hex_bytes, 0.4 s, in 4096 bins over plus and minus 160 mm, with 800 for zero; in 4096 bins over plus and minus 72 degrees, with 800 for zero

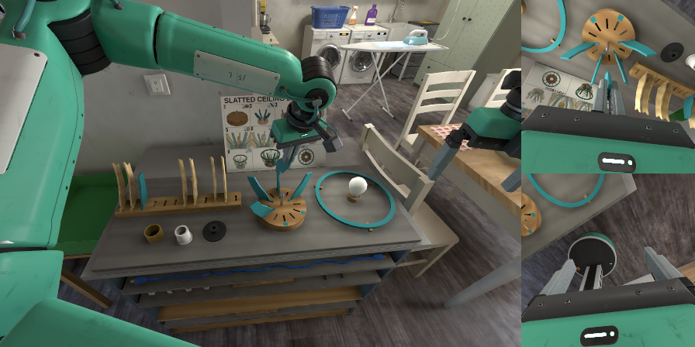R 378 266 279, 0 100 0, 97 0 -24, 110. L 72 341 434, -10 97 24, -93 -1 -37, 4. Base. Head 14 42. Camera 604, 0 67 74, 100 0 0

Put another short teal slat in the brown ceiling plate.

80180B803800800800000B37503A776FB7FE449FF4800800800800800
